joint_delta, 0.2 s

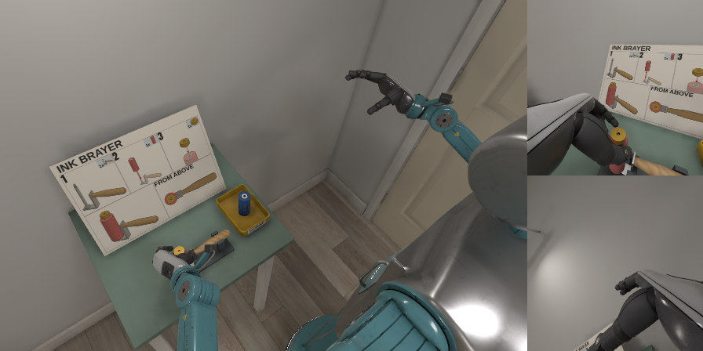R joints 6 39 1 127 -105 24 -121, 466 -191 419, 30 95 4, 93 -30 19, 96, tips 15 -12 123, 21 106 124, 4 106 125. L joints 5 61 -27 109 13 -39 110, 488 353 124, 44 -48 -76, -74 -68 0, 25, tips 15 -19 124, 16 -75 125, 6 -43 74. Torso joints 423. Base. Camera 77 450 976, 45 -40 -80, -60 -80 6

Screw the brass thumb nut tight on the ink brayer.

R500500500500500500500500 L429363584532306386634502t500502500i500499500m500500500
